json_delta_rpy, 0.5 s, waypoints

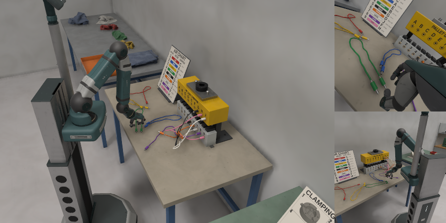R 311 254 885, -12 10 -99, 86 50 -5, 17, tips 17 24 107, 17 70 108, 7 43 74. Base. Camera 516 -1315 2060, 0 83 -56, 100 0 -1

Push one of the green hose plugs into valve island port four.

{"arm": {"position": {"x": -10.1, "y": 24.3, "z": -43.7}, "rotation": {"roll": 1.7, "pitch": -1.9, "yaw": 4.0}, "thumb": {"thumb_x": 0.1, "thumb_y": -0.2, "thumb_z": 0.0}, "index": {"index_x": 0.0, "index_y": 0.1, "index_z": 0.0}, "middle": {"middle_x": 0.0, "middle_y": 0.0, "middle_z": 0.1}}, "base": {"forward": 0.2, "left": 0.0, "turn_left": 0.0}}
